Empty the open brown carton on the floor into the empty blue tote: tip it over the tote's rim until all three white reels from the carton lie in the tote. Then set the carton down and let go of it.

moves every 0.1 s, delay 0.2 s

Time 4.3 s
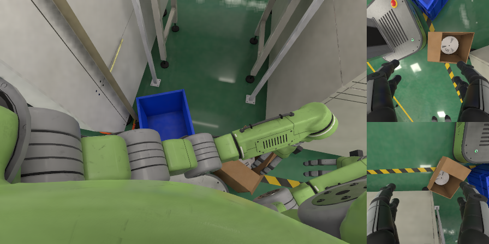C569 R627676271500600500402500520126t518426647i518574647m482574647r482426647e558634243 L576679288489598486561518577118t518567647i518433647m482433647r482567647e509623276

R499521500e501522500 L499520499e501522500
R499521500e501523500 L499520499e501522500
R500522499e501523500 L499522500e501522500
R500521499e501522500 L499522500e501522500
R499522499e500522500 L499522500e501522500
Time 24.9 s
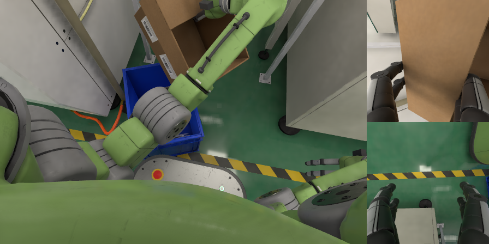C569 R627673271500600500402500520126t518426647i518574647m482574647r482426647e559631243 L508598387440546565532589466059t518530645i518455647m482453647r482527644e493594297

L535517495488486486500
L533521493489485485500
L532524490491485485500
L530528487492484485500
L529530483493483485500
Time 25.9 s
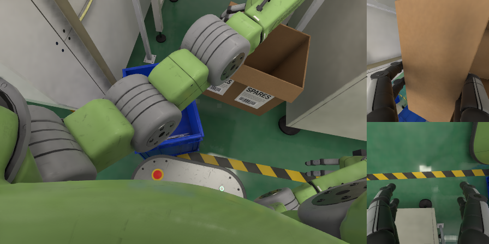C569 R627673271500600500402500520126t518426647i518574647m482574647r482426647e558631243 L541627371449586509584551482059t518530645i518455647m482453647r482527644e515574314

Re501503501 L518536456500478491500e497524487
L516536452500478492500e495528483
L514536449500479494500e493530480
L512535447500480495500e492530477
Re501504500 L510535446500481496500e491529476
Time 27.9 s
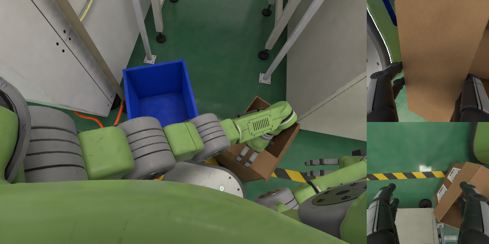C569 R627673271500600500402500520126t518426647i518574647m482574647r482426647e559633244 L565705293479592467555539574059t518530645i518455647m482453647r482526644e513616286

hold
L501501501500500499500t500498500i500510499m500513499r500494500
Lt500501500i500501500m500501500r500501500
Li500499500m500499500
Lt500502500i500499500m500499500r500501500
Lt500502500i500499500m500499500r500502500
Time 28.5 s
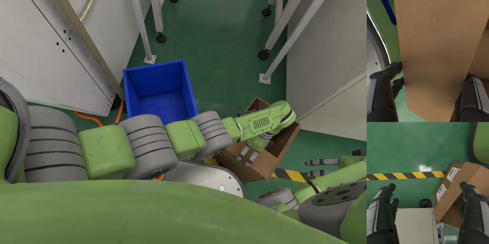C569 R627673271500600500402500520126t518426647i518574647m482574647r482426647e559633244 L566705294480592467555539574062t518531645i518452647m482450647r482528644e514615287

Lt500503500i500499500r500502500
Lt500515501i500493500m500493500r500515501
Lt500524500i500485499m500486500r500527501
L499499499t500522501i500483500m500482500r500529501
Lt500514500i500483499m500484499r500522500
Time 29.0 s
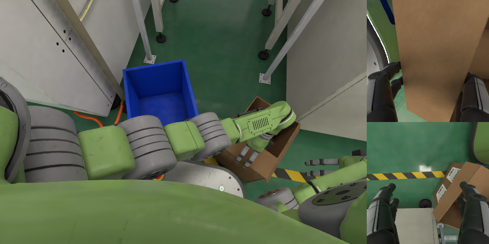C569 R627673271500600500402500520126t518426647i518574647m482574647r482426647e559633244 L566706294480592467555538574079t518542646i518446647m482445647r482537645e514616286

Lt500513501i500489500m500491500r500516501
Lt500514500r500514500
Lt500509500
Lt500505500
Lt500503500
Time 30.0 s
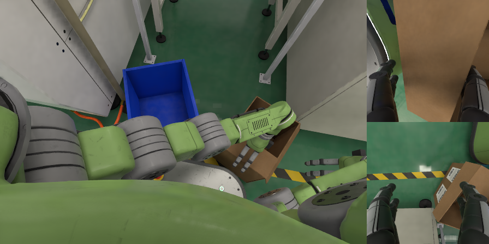C569 R627673271500600500402500520126t518426647i518574647m482574647r482426647e559633244 L566704294480592467555538574126t518574647i518426647m482426647r482574646e513616286

L509454516
L509452517
L509456515500500500500
L507465511
L503478507
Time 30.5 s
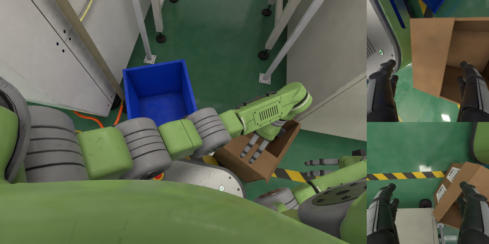C569 R627673271500600500402500520126t518426647i518574647m482574647r482426647e559633244 L571683302481593468555537574126t518574647i518426647m482426647r482574646e514611290

L501490503
hold
hold
hold
hold
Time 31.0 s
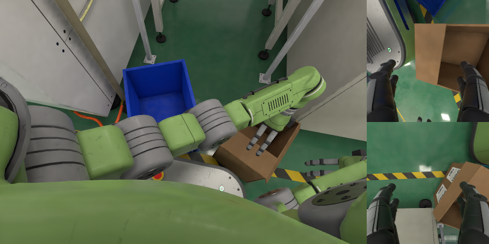C569 R627673271500600500402500520126t518426647i518574647m482574647r482426647e559633244 L572676304481593467555538574126t518574647i518426647m482426647r482574646e515608291

hold
hold
hold
hold
hold
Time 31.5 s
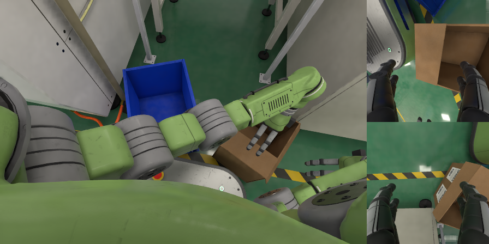C569 R627673271500600500402500520126t518426647i518574647m482574647r482426647e559633244 L572676304481593467555538574126t518574647i518426647m482426647r482574646e516608291

hold
hold
hold
hold
hold
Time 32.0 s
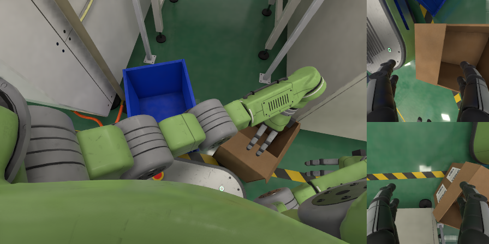C569 R627673271500600500402500520126t518426647i518574647m482574647r482426647e559633244 L572676304481593467555538574126t518574647i518426647m482426647r482574646e516608291

done
